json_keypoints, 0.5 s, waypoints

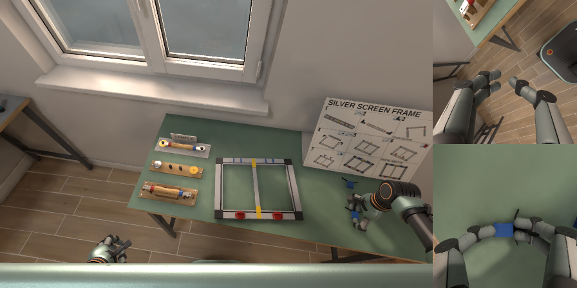R 335 -522 -1, 0 0 -100, 96 -27 0, 27, tips 0 -23 128, 12 21 130, -12 21 130. L 203 297 102, 40 12 -91, -70 -61 -38, 12, tips 0 15 146, 12 -14 146, -12 -14 146. Base. Head 0 56. Camera 121 -1 801, 56 0 -83, 0 -100 0
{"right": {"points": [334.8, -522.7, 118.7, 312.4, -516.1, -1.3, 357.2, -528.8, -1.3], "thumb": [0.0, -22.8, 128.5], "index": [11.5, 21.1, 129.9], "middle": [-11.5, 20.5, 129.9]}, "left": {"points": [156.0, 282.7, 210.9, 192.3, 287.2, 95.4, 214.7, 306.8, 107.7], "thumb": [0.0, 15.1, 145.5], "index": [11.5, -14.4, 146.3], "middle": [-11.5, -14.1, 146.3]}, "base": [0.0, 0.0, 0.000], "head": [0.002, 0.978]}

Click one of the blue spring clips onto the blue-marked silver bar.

{"right": {"points": [335.8, -512.3, 134.7, 327.0, -510.4, 14.0, 357.0, -518.7, 15.7], "thumb": [0.0, -17.6, 126.5], "index": [11.5, 15.4, 127.9], "middle": [-11.5, 15.5, 127.9]}, "left": {"points": [155.8, 282.7, 210.9, 192.2, 287.0, 95.5, 214.6, 306.6, 107.8], "thumb": [0.0, 14.5, 145.4], "index": [11.5, -14.5, 146.3], "middle": [-11.5, -14.4, 146.1]}, "base": [0.0, -0.1, 0.000]}
